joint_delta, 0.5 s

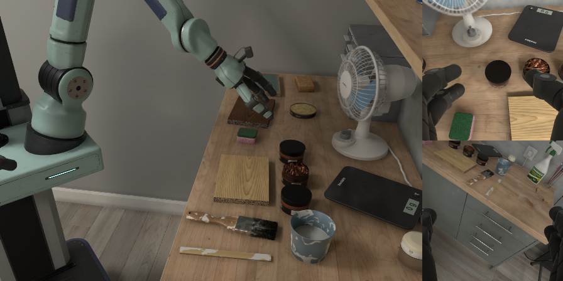R joints -3 2 1 141 74 38 -75, 473 -35 235, 42 78 -46, 90 -31 30, 152, tips 0 -92 177, 15 90 178, -15 90 178. L joints 103 -7 60 129 57 -16 37, 441 656 179, 47 58 -67, 76 -65 -4, 89, tips 0 58 177, 15 -53 178, -15 -53 178. Torso joints 523. Camera 1181 -50 670, -70 49 -52, 57 82 0

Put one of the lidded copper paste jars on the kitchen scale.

L438632495582462200721496t500496500i500501500m500501500
